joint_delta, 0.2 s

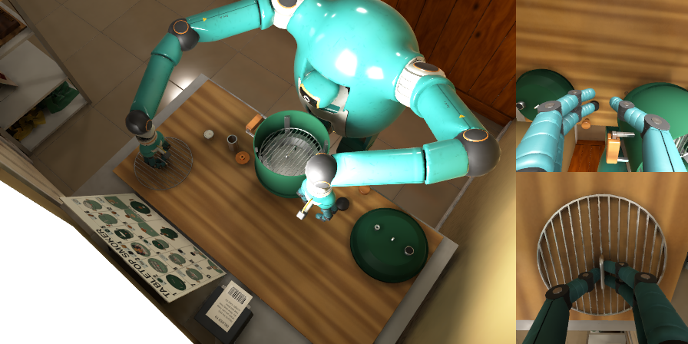R joints 90 53 -84 60 98 -78 18, 598 -298 895, 0 0 -100, 99 13 0, 1, tips 0 -9 146, 12 9 147, -12 9 147. L joints 129 73 -109 107 -62 78 -35, 438 229 1069, -1 1 -100, 7 -100 -1, 20, tips 0 19 145, 12 -18 147, -12 -18 146. Torso joints 474. Base. Camera 767 418 2087, -27 -33 -90, -69 72 -6

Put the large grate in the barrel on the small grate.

R502502501502500497501499t500509495i500493497m500495497 L500500500500500500500499t500500500i500500500m500500500 B500500500
